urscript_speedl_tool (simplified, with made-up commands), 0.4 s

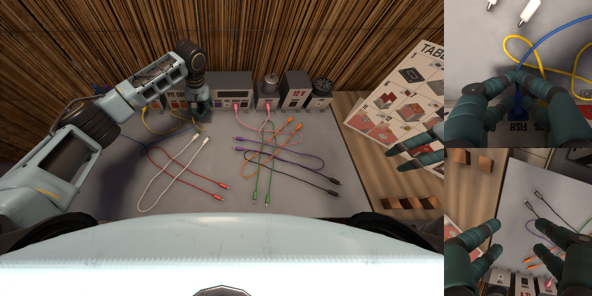R 416 330 148, -1 100 1, -95 0 -30, 40, tips 18 -28 131, 19 28 131, -19 28 131, -19 -28 131. L -85 499 416, 0 100 -3, -100 0 1, 0, tips 19 2 131, 19 -6 132, -19 -10 130, -19 11 130. Base. Head 0 63. Camera 543, 0 89 46, 100 0 0

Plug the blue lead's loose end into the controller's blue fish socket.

right: speedl(in_tool([-0.007, -0.002, 0.002, 0.00, 0.00, 0.00]), a=5)
right: rq_move(165)
right: set_thumb([0.000, 0.000, 0.000])
right: set_index([0.000, 0.000, 0.000])
right: set_middle([0.000, 0.000, 0.000])
right: set_ring([0.000, 0.000, 0.000])
left: speedl(in_tool([0.021, 0.000, 0.004, 0.00, 0.00, 0.00]), a=5)
left: rq_move(255)
left: set_thumb([0.000, 0.000, 0.000])
left: set_index([0.000, 0.000, 0.000])
left: set_middle([0.000, 0.000, 0.000])
left: set_ring([0.000, 0.000, 0.000])
set_base([0.001, 0.000, -0.001])
set_head([0.00, 0.00])
